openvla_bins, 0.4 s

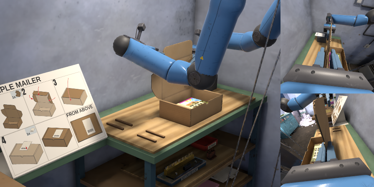R 212 -124 2004, -57 57 -59, -79 -19 58, 7. L 72 -151 1834, 59 9 80, 76 26 -59, 22. Base. Camera 1606, 0 -94 -34

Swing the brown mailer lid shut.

128 128 128 128 128 128 1 104 149 136 89 92 139 0 128 128 128
